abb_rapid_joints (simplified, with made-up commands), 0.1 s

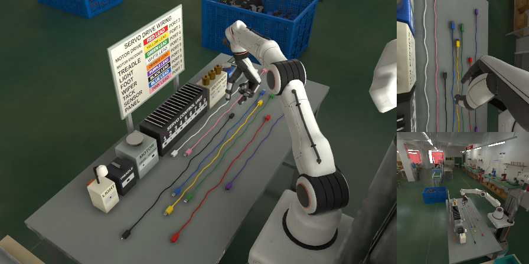R joints 42 51 52 -43 109 50, 561 -431 135, 14 53 -84, -62 -61 -49, 25, tips 22 34 176, 22 99 178, 9 62 105, -14 57 94, -30 55 85. Torso joints 516. Base. Camera 8 720 1095, 40 -62 -67, -84 -54 -1
MoveAbsJ [41.7,50.6,52.4,-42.9,109.5,50.3], v10, fine, tool0;
g_MoveTo 25.0;
Set_thumb [21.5,34.1,176.4];
Set_index [21.5,98.9,178.0];
Set_middle [8.8,61.8,105.3];
Set_ring [-14.1,57.2,93.8];
Set_little [-30.3,55.4,84.8];
Set_torso [515.6];
Set_base [0.0,0.0,0.0];

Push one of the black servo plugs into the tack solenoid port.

MoveAbsJ [39.6,51.9,51.0,-47.8,112.7,58.8], v200, fine, tool0;
g_MoveTo 25.1;
Set_thumb [21.7,33.6,176.6];
Set_index [21.4,98.8,177.7];
Set_middle [8.7,61.4,105.5];
Set_little [-30.4,54.9,85.0];
